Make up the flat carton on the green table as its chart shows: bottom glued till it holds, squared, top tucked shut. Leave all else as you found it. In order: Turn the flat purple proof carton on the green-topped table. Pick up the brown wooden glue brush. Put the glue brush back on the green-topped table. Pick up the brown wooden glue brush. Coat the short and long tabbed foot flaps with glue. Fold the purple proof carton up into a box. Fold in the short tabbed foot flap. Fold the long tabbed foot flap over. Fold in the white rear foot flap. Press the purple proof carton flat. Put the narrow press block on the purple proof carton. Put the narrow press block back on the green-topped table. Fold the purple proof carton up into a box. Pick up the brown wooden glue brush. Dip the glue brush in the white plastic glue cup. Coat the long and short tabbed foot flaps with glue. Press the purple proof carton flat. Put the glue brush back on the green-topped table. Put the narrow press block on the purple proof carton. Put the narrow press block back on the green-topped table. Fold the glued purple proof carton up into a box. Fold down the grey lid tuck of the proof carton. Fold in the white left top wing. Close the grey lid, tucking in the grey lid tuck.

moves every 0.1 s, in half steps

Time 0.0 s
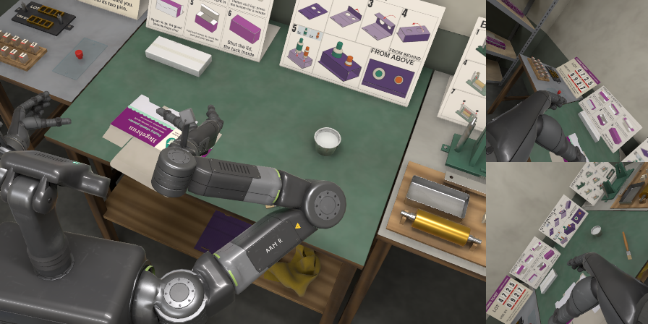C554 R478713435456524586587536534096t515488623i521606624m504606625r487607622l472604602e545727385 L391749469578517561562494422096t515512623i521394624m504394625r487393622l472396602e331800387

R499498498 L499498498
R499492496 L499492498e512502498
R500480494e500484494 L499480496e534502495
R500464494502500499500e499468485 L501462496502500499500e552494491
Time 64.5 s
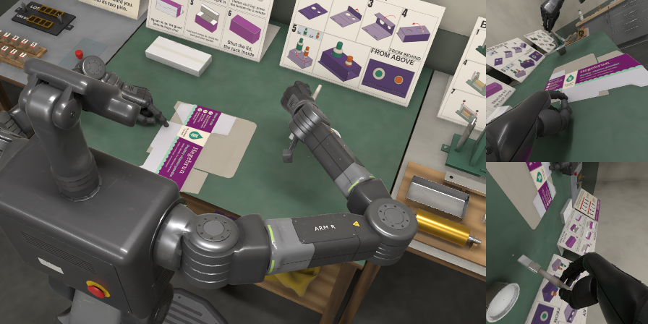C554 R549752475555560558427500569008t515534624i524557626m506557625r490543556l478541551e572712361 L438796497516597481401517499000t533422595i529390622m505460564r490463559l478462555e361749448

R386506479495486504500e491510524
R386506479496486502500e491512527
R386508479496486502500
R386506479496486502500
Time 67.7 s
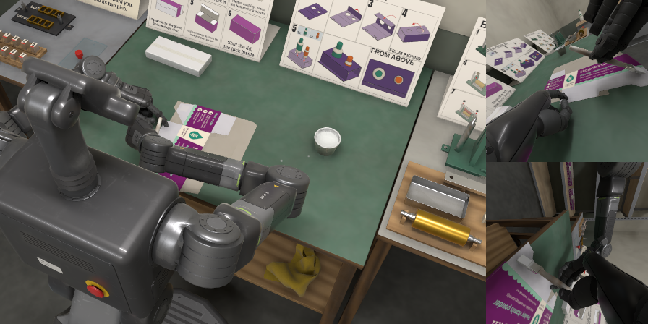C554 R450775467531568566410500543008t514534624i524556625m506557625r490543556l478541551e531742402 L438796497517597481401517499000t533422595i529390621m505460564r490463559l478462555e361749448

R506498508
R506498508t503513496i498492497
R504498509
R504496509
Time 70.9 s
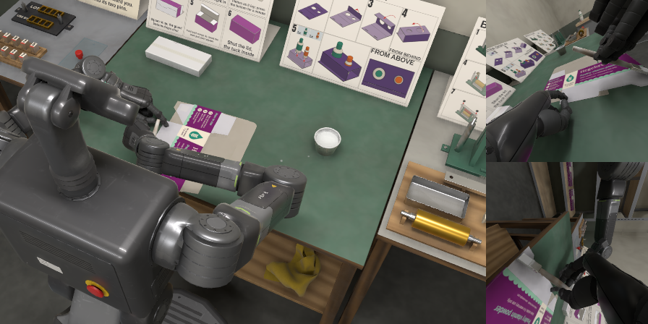C554 R448775466531568566409500542008t515534624i524557625m506557625r490543556l478541551e530742403 L438796497517597481401517499000t533422595i529390621m505460564r490463559l478462555e361749448

R504498505
R504498505
R504498505
hold
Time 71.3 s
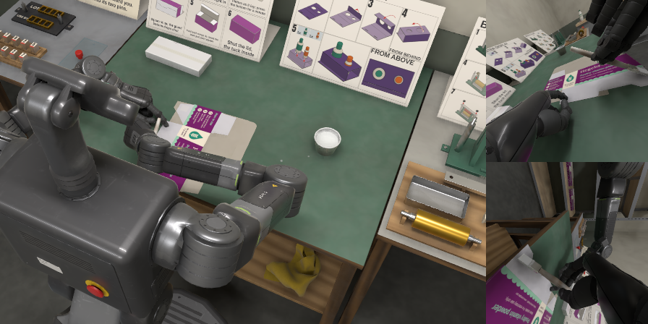C554 R448775467531568566409500542008t515534624i524557625m506557625r490543556l478541551e530742403 L438796497517597481401517499000t533422595i529390621m505460564r490463559l478462555e361749448

R504500503
R504500503
R504498505
R503498505
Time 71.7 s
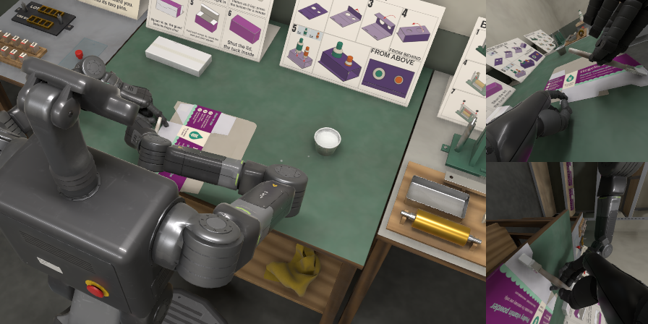C554 R449775468531568566410500543008t515534624i524557625m506557625r490543556l478541551e530741403 L438796497517597481401517499000t533422595i529390621m505460564r490463559l478462555e361749448

R502498504
R502498504
R504498503
R504498503
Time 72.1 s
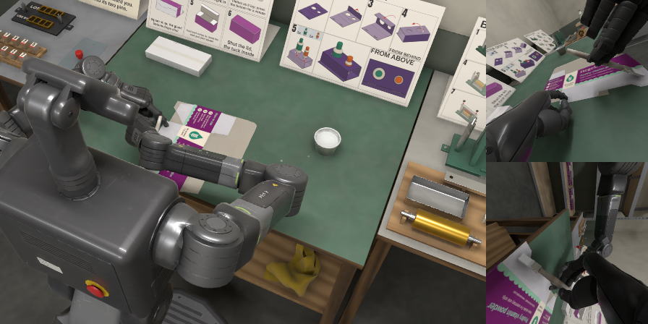C554 R449775468531568566409500542008t515534624i524557625m506557625r490543556l478541551e531741403 L438796497517597481401517499000t533422595i529390621m505460564r490463559l478462555e361749448

R504500503
R504498505
R504498505
R504498505
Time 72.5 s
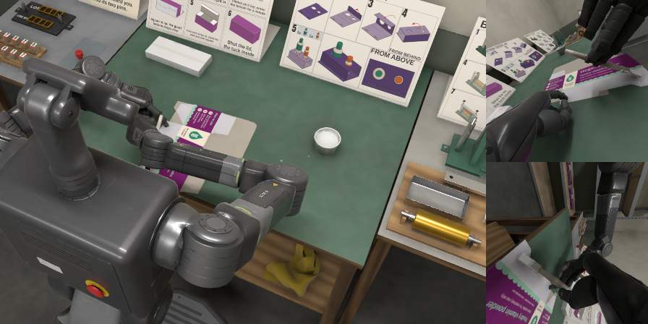C554 R449775469531568566409500542008t515534624i524557625m506557625r490543556l478541551e531741403 L438796497517597481401517499000t533422595i529390621m505460564r490463559l478462555e361749448

R504494503
R503482501
R503478501
hold
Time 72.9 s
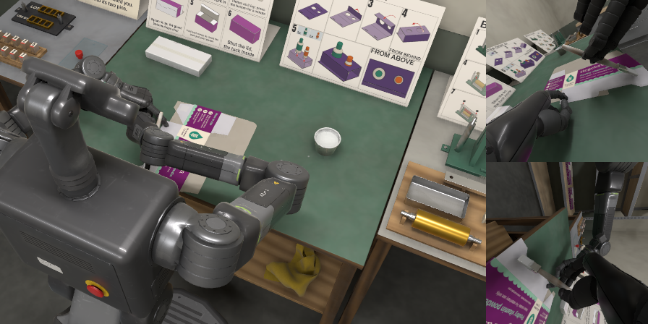C554 R450773470531568566409500543008t515534624i524557625m506557625r490543556l478541551e531740404 L438796497517597481401517499000t533422595i529390621m505460564r490463559l478462555e361749448

hold
hold
hold
R493498481e496500502
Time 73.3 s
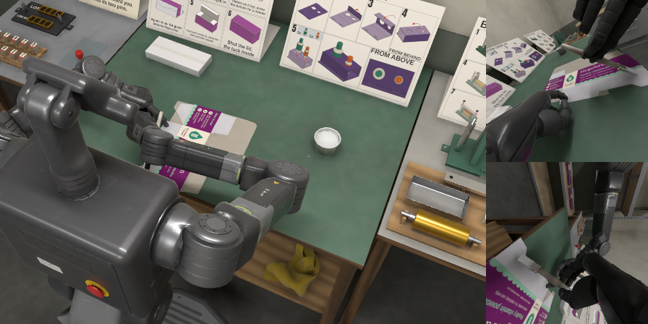C554 R450772470531568566410500543008t515534624i524557625m506557625r490543556l478541551e531739404 L438796497517597480401517499000t533422595i529390621m505460564r490463559l478462555e361749448

R487500468
R488504470
R496510486
R500512496
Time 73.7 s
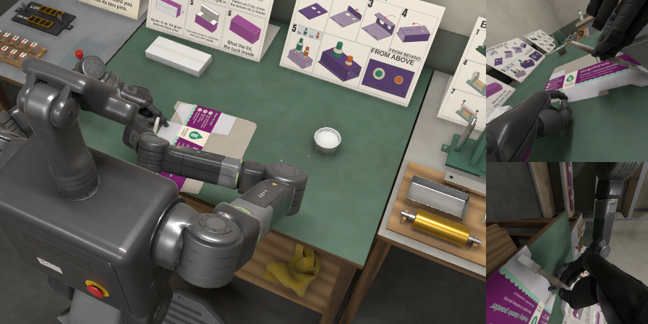C554 R448774466531568566410500543008t515534624i524557625m506557625r490543556l478541551e530741403 L438796497517597481401517499000t533422595i529390621m505460564r490463559l478462555e361749448

R500512500
hold
R502502499
Li499508502
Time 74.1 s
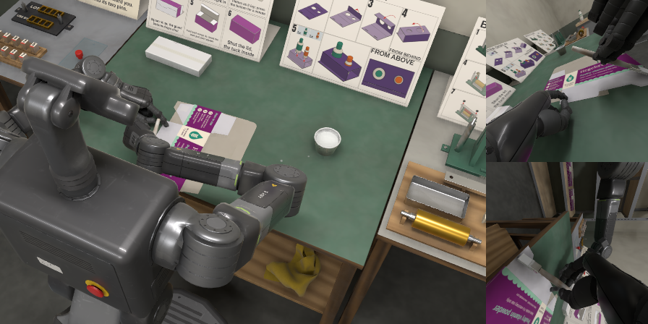C554 R448775466531568566409500543008t515534624i524557625m506557625r490543556l478541551e530742403 L438796497517597481401517499000t533422595i529390621m505460564r490463559l478462555e361749448

hold
hold
hold
hold
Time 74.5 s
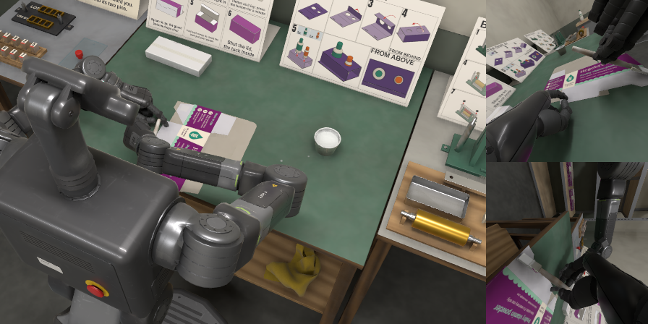C554 R448775466531568566409500543008t515534624i524557625m506557625r490543556l478541551e530742403 L438796497517597481401517499000t533422595i529390621m505460564r490463559l478462555e361749448

R502500499
R500502500 Li498508503
R500504500
R500504500
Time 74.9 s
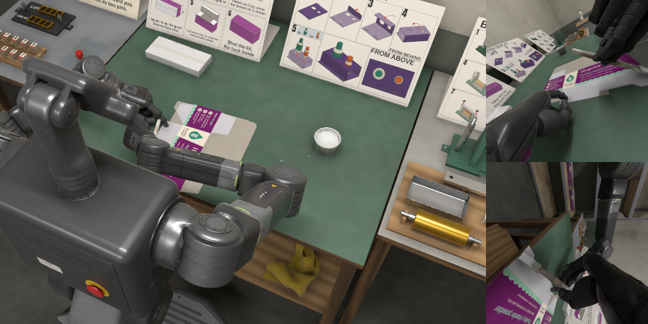C554 R448776466531568566409500543008t515534624i524556625m506556625r490543556l478541551e530742403 L438796497517597481401517499000t533422595i529390621m505460564r490463559l478462555e361749448

R503502501
R504500503
R504498505
R505498506t501513497m500496499
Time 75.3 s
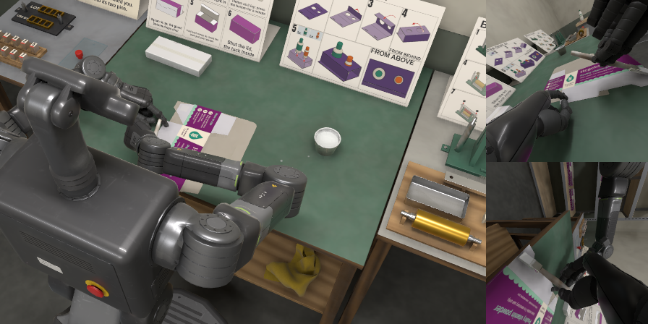C554 R448776467531568566410500543007t515534624i524556625m506556625r490543556l478541551e530742403 L438796497517597481401517499000t533422595i529390621m505460564r490463559l478462555e361749448

R504498505
R503498505
R503498505
R503498505
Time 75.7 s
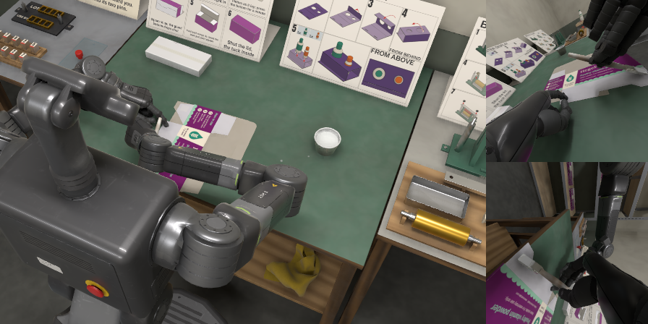C554 R449776468531568566409500542007t514534625i524556625m507557625r490543556l478541551e530741403 L438796497517597481401517499000t533422595i529390621m505460564r490463559l478462555e361749448

R504498505
R504498505
R504498505 Li498508503
R503498505
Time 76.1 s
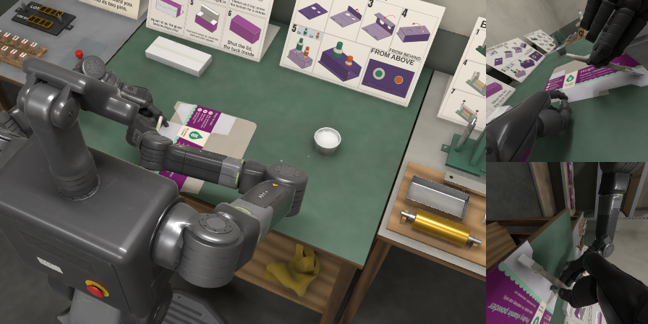C554 R449776469531568566410500543007t514534625i524556625m507557625r490543556l478541551e531741403 L438796497517597481401517499000t533422595i529390621m505460564r490463559l478462555e361749448

hold
hold
hold
hold
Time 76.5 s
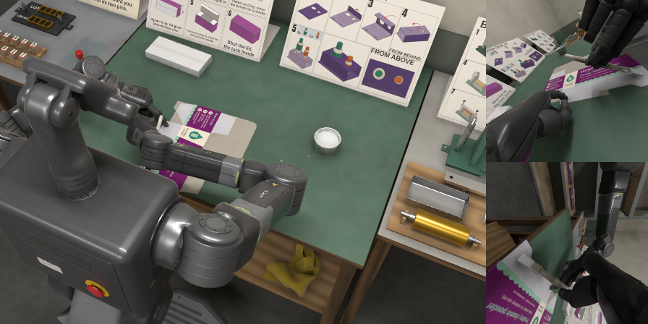C554 R449776470531568566410500543007t514534625i524556625m507557625r490543556l478541551e530741403 L438796497517597481401517499000t533422595i529390622m505460564r490463559l478462555e361749448

Li498508502
hold
Rt503513496m499495498
hold
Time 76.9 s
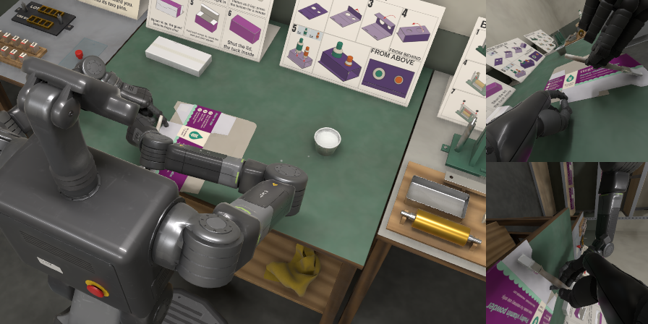C554 R449776470531568566409500543007t515534625i524556625m506557625r490543556l478541551e530741403 L438796497517597481401517499000t533422595i529390621m505460564r490463559l478462555e361749448

R503492501
R504484503
R504478505
R504478505
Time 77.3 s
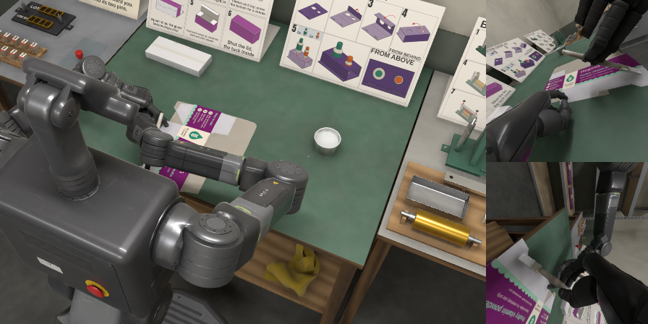C554 R450773470531568566409500542007t515534625i524556625m506556625r490543556l478541551e531740404 L438796497517597481401517499000t533422595i529390621m505460564r490463559l478462555e361749448

R504484505
R502490504
hold
Li498507503
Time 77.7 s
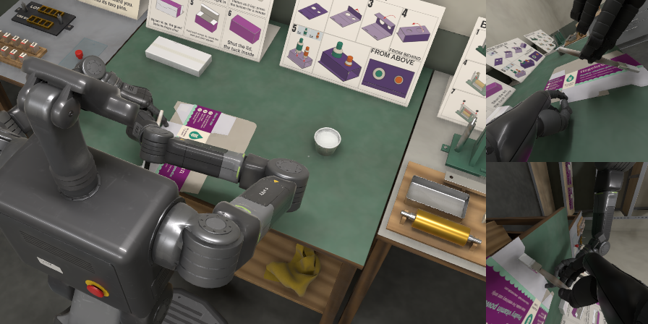C554 R450772471531568566409500542007t515534625i524556625m506556625r490543556l478541551e531739405 L438796497517597481401517499000t533422595i529390621m505460564r490463559l478462555e361749448

hold
hold
hold
hold
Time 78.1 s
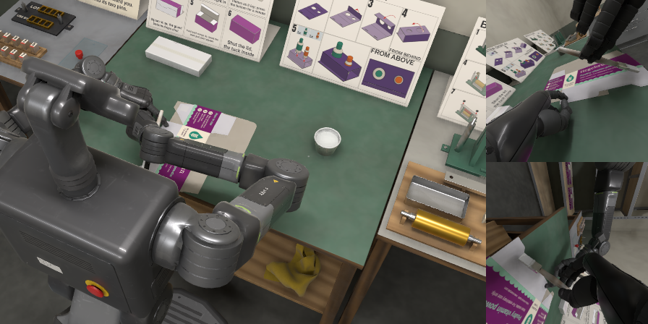C554 R450772471531568566409500542007t515534625i524556625m506556625r490543556l478541551e531739405 L438796497517597481401517499000t533422595i529390622m505460564r490463559l478462555e361749448

hold
R496494482513500494500
R488488466527500487500
R479486452536500483500e480528492 Li498507502
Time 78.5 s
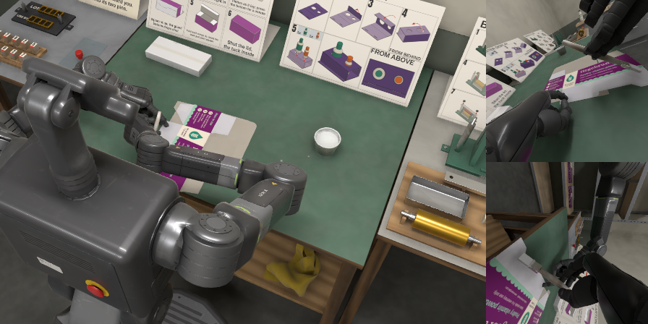C554 R448770468534559573409500542007t515534625i524556625m506556625r490543556l478541551e530741404 L438796497517597480401517499000t533422595i529390622m505460564r490463559l478462555e361749448

R477486451538500482500
R479490452536500483500t501513496m500496498
R481494456534500484500
R487500468523500489500
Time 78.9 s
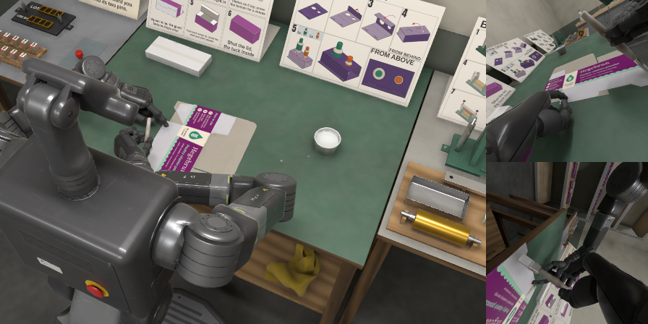C554 R444768459539537584409500542007t515534625i524556625m506556625r490543556l478541551e526746402 L438796497517597480401517499000t533422595i529390621m505460564r490463559l478462555e361749448

R495506485
R501510497
R502512499
R503510501
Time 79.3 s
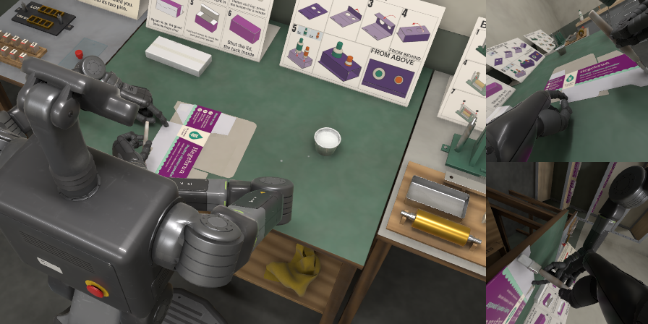C554 R444770458540534585410500543007t514534625i524556625m506557625r490543556l478541551e524748401 L438796497517597481401517499000t533422595i529390621m505460564r490463559l478462555e361749448

hold
R503502501
R502502499
R503504501
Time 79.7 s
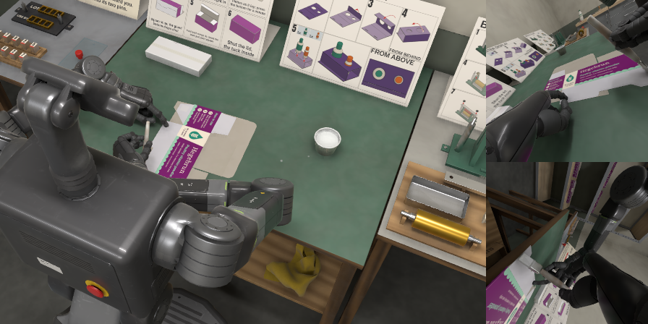C554 R444771459540534585409500543007t514534625i524556625m506557625r490543556l478541551e525749400 L438796497517597481401517499000t533422595i529390621m505460564r490463559l478462555e361749448

R504502503
R504502503
R504500503
R502500504t503513496
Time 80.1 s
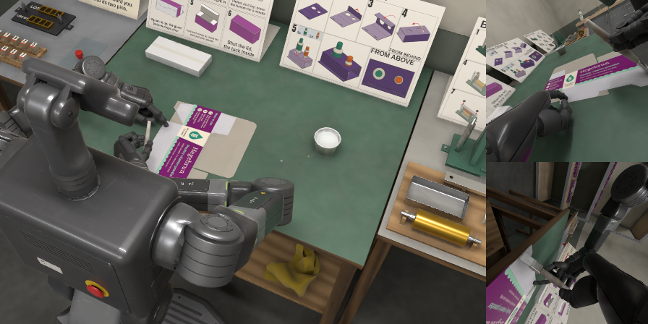C554 R445771459540535585410500543007t514534625i524556625m506556625r490543556l478541551e525749400 L438796497517597481401517499000t533422595i529390621m505460564r490463559l478462555e361749448

R502500504
R502500504
R504500503 Li499508502
R504500503
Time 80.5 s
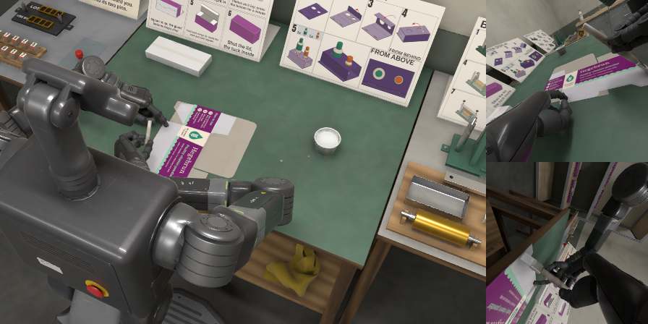C554 R445771460540535585410500543007t514535625i524556625m506556625r490543556l478541551e525748400 L438796497517597481401517499000t533422595i529390621m505460564r490463559l478462555e361749448

R504498503
R502498504
R504498505
hold
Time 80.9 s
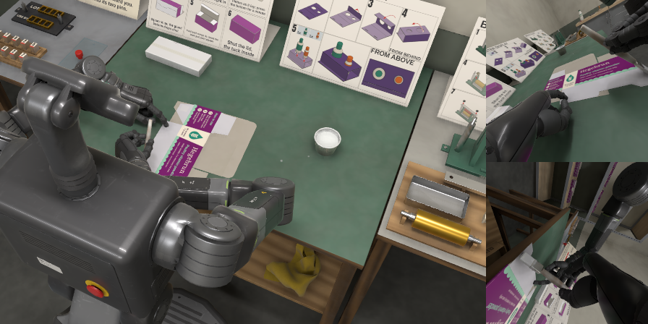C554 R445771461540535585409500543007t514535625i524556625m506556625r490543556l478541551e525748400 L438796497517597481401517498000t533422595i529390621m505460564r490463559l478462555e361749448

R504500503
R502500504e501494506 Li498509503
R502500504
hold
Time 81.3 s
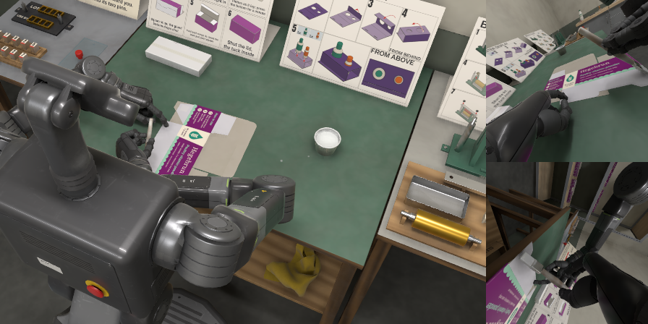C554 R445772462540534585410500543007t514535625i524556625m506556625r490543556l478541551e525747401 L438796497517597481401517498000t533422595i529390621m505460564r490463559l478462555e361749448

hold
R502498499
hold
hold
